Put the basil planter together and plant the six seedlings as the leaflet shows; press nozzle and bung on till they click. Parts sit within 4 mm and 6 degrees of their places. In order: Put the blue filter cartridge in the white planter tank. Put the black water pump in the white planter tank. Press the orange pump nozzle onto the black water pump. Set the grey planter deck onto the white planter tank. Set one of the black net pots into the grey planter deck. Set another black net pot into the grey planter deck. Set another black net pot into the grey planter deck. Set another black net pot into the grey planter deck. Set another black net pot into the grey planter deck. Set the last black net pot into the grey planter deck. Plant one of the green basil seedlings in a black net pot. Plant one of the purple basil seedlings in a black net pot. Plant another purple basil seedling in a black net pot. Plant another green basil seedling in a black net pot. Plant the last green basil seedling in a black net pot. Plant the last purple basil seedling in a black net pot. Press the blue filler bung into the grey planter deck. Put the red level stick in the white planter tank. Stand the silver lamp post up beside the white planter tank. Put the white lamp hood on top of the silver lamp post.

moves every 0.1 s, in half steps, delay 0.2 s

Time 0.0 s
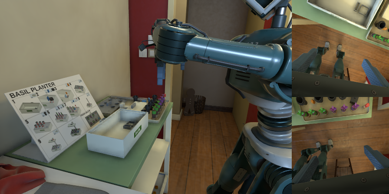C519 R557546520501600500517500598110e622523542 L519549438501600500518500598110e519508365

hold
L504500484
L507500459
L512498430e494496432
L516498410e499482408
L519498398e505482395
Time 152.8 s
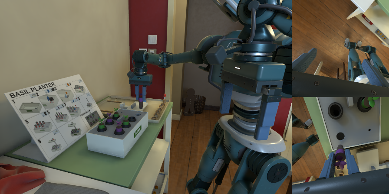C519 R495579467500600501405500532024e531536535 L551549336500600500488500599110e604520289

R465506422
R477512448
R487510476
hold
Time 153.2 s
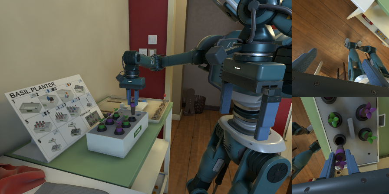C519 R486580448500600501405500532024e517538516 L551549336500600500488500599110e604520289

R500500500
hold
R500502500
R500512500
R500522500
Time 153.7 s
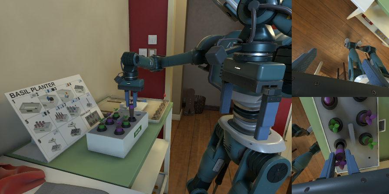C519 R485580446500600501405500532024e516539513 L551549336500600501488500599110e604520289

R499532502
R499538502
R500540500
R500538500
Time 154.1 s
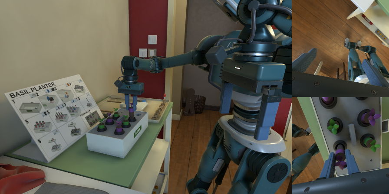C519 R485586446500600501405500532024e516541514 L551549336500600501488500599110e604520289

R500534500
R500524500
R502512501
hold
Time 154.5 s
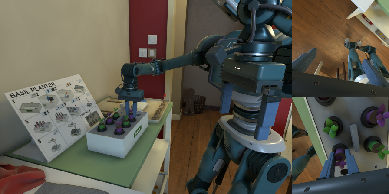C519 R485593447500600501405500532024e518544514 L551549336500600501488500599110e604520289

R500502500
hold
R500500500500500500511
hold
hold
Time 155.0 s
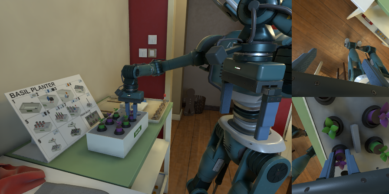C519 R485594447500600501405500532024e518545514 L551549336500600501488500599110e604520289

hold
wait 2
R500476500
R500452500e494474504
R501440507
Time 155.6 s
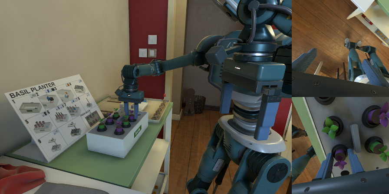C519 R485594447500600501405500532035e518545514 L551549336500600501488500599110e604520289

R503446521
R506470555
R510496588500500500515
R513510605
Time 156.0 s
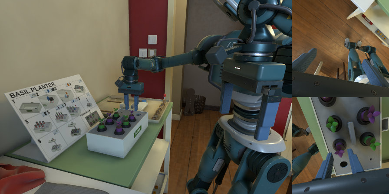C519 R486582450500600501405499532035e519539519 L551549336500600501488499599110e604519289

R513512605
R513514605
R513514605
R514514607
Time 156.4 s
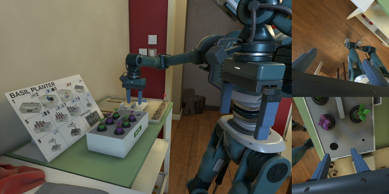C519 R488584469500600500405500532050e528538532 L551549336500600501488500599110e604519289

R513514605
R513516605
R513516605
R512516606
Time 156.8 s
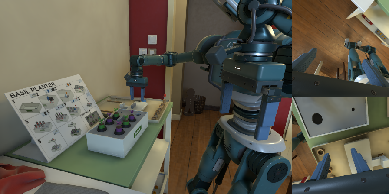C519 R490587491500600500405500532050e543535545 L551549336500600501488499599110e604519289

R513514605
R515514606
R513516605
R513518605
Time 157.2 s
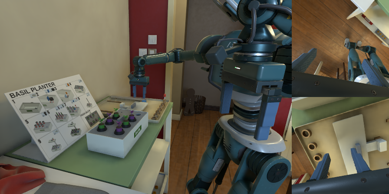C519 R493590514500600500405500532050e557530553 L551549336500600501488499599110e604519289

R513522605
R514526603502502501500
R513530600
R512538597
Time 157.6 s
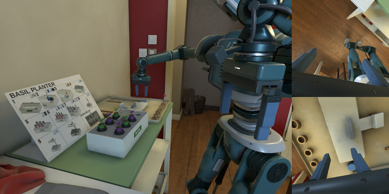C519 R496594536500600499405501533050e567525556 L551549336500600501488499599110e604519289

R511546586
R508548560
R504544533
R502528514
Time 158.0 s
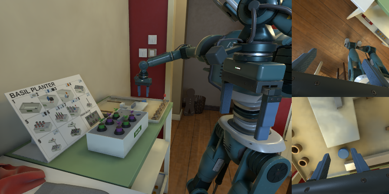C519 R498603556500600499406500533050e569524557 L551549336500600501488499599110e604519289

hold
hold
hold
R501514498
